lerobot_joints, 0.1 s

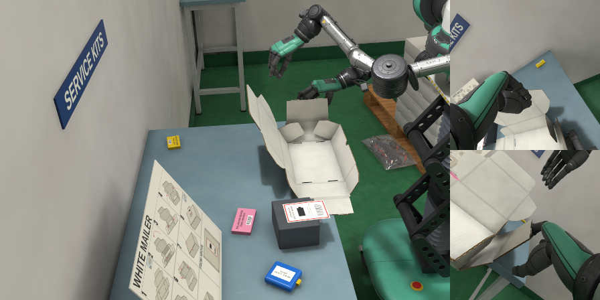R joints -9 15 -19 122 -11 -41 22, 469 -107 936, 50 9 -86, 85 16 51, 80, tips 15 -1 124, 23 95 126, 6 94 125, -10 40 66, -22 39 59. L joints 76 5 -67 78 26 -92 68, 584 -59 1112, 13 2 -99, -98 -15 -13, 0, tips 15 -39 125, 21 -51 126, 4 -51 125, -13 -51 122, -28 -84 110. Torso joints 353. Base. Camera 710 1475 1830, 4 -83 -55, -100 0 -7
{"right_j1.pos": -9.5, "right_j2.pos": 15.5, "right_j3.pos": -19.4, "right_j4.pos": 121.8, "right_j5.pos": -10.7, "right_j6.pos": -40.7, "right_j7.pos": 22.4, "right_grip.pos": 83, "right_thumb_x.pos": 14.6, "right_thumb_y.pos": -0.6, "right_thumb_z.pos": 124.3, "right_index_x.pos": 23.2, "right_index_y.pos": 94.6, "right_index_z.pos": 125.5, "right_middle_x.pos": 6.1, "right_middle_y.pos": 94.2, "right_middle_z.pos": 125.4, "right_ring_x.pos": -10.2, "right_ring_y.pos": 39.8, "right_ring_z.pos": 65.8, "right_little_x.pos": -21.6, "right_little_y.pos": 38.9, "right_little_z.pos": 59.4, "left_j1.pos": 75.9, "left_j2.pos": 4.5, "left_j3.pos": -66.9, "left_j4.pos": 77.9, "left_j5.pos": 26.0, "left_j6.pos": -92.4, "left_j7.pos": 68.3, "left_grip.pos": 0, "left_thumb_x.pos": 15.4, "left_thumb_y.pos": -39.1, "left_thumb_z.pos": 125.1, "left_index_x.pos": 21.0, "left_index_y.pos": -51.0, "left_index_z.pos": 125.6, "left_middle_x.pos": 4.0, "left_middle_y.pos": -50.8, "left_middle_z.pos": 125.3, "left_ring_x.pos": -12.5, "left_ring_y.pos": -50.8, "left_ring_z.pos": 121.7, "left_little_x.pos": -27.6, "left_little_y.pos": -84.3, "left_little_z.pos": 109.6, "t1.pos": 352.9, "forward.pos": 0.0, "left.pos": 0.0, "turn_left.pos": 0.0}

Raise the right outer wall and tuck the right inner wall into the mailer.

{"right_j1.pos": -11.0, "right_j2.pos": 14.2, "right_j3.pos": -19.7, "right_j4.pos": 123.0, "right_j5.pos": -12.8, "right_j6.pos": -41.8, "right_j7.pos": 22.7, "right_grip.pos": 83, "right_thumb_x.pos": 14.8, "right_thumb_y.pos": -0.7, "right_thumb_z.pos": 124.3, "right_index_x.pos": 23.3, "right_index_y.pos": 94.6, "right_index_z.pos": 125.6, "right_middle_x.pos": 6.1, "right_middle_y.pos": 94.0, "right_middle_z.pos": 125.3, "right_ring_x.pos": -10.2, "right_ring_y.pos": 39.8, "right_ring_z.pos": 66.0, "right_little_x.pos": -21.4, "right_little_y.pos": 38.9, "right_little_z.pos": 59.6, "left_j1.pos": 75.8, "left_j2.pos": 4.6, "left_j3.pos": -67.0, "left_j4.pos": 78.2, "left_j5.pos": 26.0, "left_j6.pos": -92.5, "left_j7.pos": 68.4, "left_grip.pos": 0, "left_thumb_x.pos": 17.9, "left_thumb_y.pos": -64.6, "left_thumb_z.pos": 112.6, "left_index_x.pos": 19.5, "left_index_y.pos": -36.5, "left_index_z.pos": 119.1, "left_middle_x.pos": 4.5, "left_middle_y.pos": -43.8, "left_middle_z.pos": 121.8, "left_ring_x.pos": -12.6, "left_ring_y.pos": -51.6, "left_ring_z.pos": 121.7, "left_little_x.pos": -27.6, "left_little_y.pos": -73.1, "left_little_z.pos": 109.6, "t1.pos": 352.9, "forward.pos": 0.0, "left.pos": 0.0, "turn_left.pos": 0.0}
